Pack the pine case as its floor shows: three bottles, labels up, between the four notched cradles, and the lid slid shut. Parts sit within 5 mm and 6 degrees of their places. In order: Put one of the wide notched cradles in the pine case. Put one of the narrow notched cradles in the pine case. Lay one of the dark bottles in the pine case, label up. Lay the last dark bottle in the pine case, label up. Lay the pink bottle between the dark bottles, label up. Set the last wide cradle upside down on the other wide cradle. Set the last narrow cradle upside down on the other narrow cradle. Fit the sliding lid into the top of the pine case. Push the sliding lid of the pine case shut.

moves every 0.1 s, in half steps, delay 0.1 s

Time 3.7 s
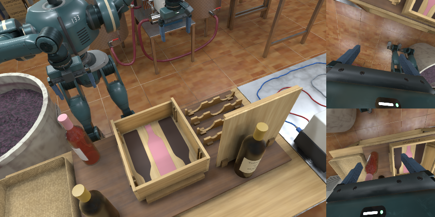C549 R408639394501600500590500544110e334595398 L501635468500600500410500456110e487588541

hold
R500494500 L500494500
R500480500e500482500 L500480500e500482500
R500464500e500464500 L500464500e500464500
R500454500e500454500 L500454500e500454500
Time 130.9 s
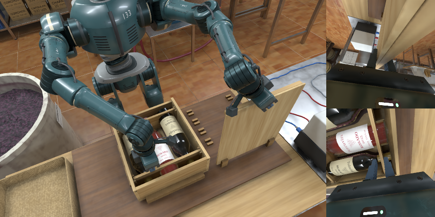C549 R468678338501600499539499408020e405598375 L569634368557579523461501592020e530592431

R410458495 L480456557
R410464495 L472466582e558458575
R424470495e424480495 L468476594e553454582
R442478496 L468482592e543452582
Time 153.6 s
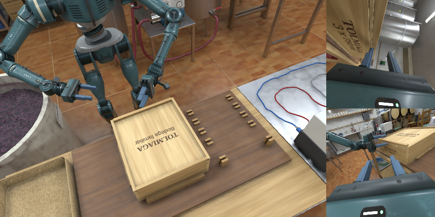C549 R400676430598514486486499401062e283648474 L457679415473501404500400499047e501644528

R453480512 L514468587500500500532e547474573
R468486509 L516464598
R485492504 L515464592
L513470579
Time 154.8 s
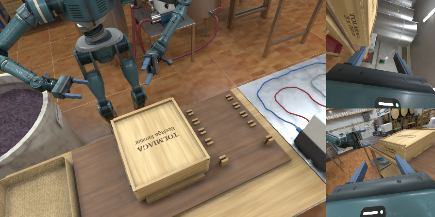C549 R392673432598514486486499401080e278644478 L462668442473501404500400499079e513636552

hold
hold
hold
hold
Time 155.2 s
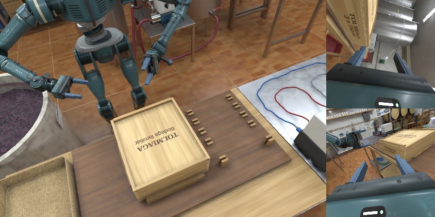C549 R392673432598514486486499401080e278644478 L462668442473501404500400499079e513636552

done
